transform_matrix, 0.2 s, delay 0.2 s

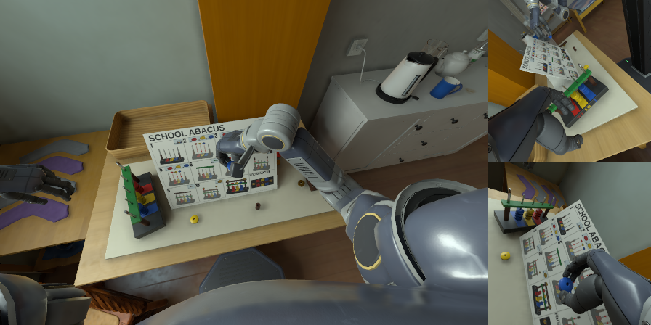R 387 -33 235, 0 -1 -100, 71 71 -1, 22, tips 15 28 124, 24 64 125, 7 65 125, -10 43 56, -22 42 51. L 385 466 216, 0 -1 -100, -8 100 -1, 46, tips 15 -16 125, 24 -77 126, 6 -77 125, -10 -40 66, -21 -39 60. Base. Head -11 57. Camera 101 -12 689, 53 -11 -84, -20 -98 0
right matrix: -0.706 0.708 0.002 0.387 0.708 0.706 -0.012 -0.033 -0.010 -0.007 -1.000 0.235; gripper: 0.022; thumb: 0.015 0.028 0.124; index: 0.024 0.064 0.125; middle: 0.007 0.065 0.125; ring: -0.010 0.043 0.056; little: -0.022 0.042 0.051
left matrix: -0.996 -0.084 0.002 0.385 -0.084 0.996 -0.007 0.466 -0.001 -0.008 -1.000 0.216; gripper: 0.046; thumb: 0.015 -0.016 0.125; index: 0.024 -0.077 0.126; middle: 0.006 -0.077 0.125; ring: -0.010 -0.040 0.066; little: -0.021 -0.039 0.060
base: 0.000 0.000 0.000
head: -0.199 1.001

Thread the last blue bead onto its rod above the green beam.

right matrix: -0.712 0.702 0.003 0.381 0.702 0.712 -0.005 0.069 -0.006 -0.001 -1.000 0.229; gripper: 0.007; thumb: 0.016 0.042 0.120; index: 0.023 0.057 0.123; middle: 0.006 0.059 0.123; little: -0.021 0.041 0.051
left matrix: -0.996 -0.084 0.002 0.385 -0.084 0.996 -0.008 0.466 -0.001 -0.008 -1.000 0.216; ring: -0.010 -0.040 0.065; little: -0.021 -0.039 0.059
head: -0.202 1.001
